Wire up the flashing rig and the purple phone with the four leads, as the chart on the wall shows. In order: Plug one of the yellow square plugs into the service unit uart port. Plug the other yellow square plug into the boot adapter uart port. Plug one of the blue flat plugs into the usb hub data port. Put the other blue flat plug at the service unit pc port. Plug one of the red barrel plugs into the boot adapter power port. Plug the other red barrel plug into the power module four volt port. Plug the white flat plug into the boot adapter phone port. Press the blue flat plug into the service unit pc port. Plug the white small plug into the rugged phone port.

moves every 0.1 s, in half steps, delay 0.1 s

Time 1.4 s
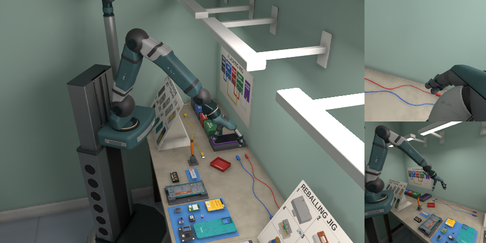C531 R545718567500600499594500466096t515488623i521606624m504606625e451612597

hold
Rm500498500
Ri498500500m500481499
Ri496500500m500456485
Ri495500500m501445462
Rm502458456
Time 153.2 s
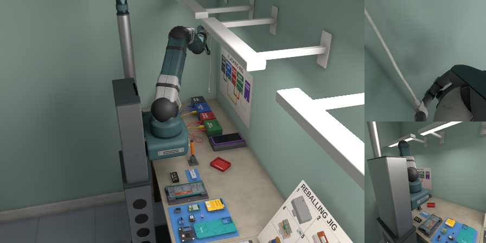C531 R541640756577462552442493581006t518531608i519556610m506546563e494619628

hold
B495500500
B483500501
B468500501
B455500502
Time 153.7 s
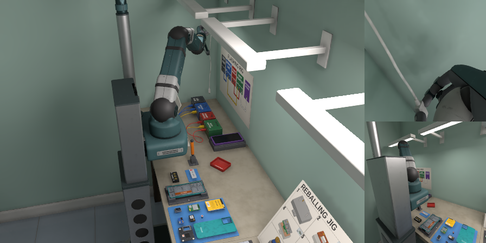C531 R534641755577463552441493581006t518531608i519556610m506546563e487619626

R495496497 B448500502
B447500502
B452500502
B462500502
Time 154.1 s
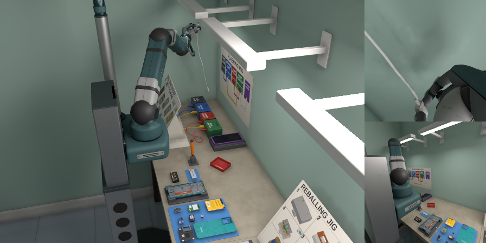C531 R513640750576462553441493580006t518531608i519556610m506546563e465619621

B476500501
hold
hold
Ri502484489
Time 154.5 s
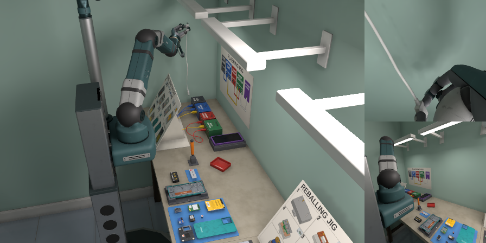C531 R505640748576463553441493580006t518531608i519556610m506546563e459619620

hold
hold
hold
hold
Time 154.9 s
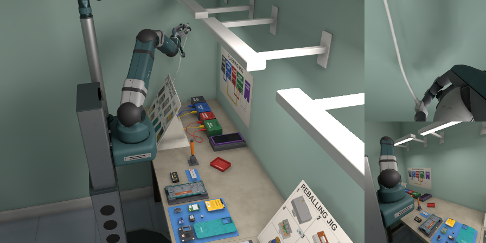C531 R504640748576462553441493580006t518531608i520556610m506546563e459619620

hold
hold
hold
hold
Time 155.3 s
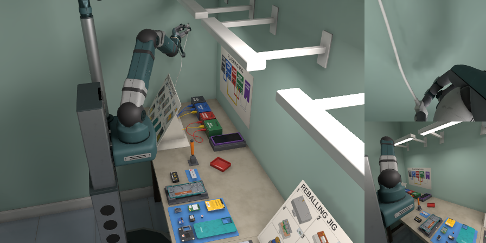C531 R505640748576462553441493580006t518531608i520556610m506546563e460619620

hold
R513498478500502500500
R529498456500506498500
R544498434500510498500
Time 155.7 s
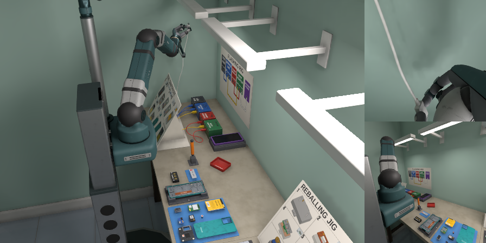C531 R507640745577462552442493581006t518531608i520556610m506546563e460617617

R554498417500512498500t498506495
R564498405500516498500t499509494i503482487
R572498397500518498500t499511492i503481485
R575498392500518498500t500514491i504479483
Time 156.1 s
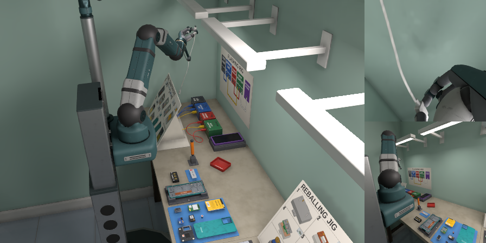C531 R520640724582461543452495587006t517531609i519556610m506546563e462609607

R575498390500520498500t500516489i505477481
R572498388500520498500t501518487i506476479
R570498387500520498500t501520487i506475478
R567500384500522498500
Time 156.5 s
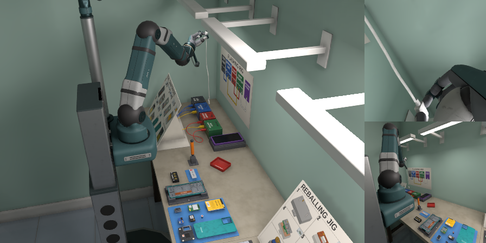C531 R534639699586460531464496593006t518531609i518556610m506546563e463603595

R562500381500522498500i506476479
R558500380500522500500
R556500378500522500500
R553500375500524500500
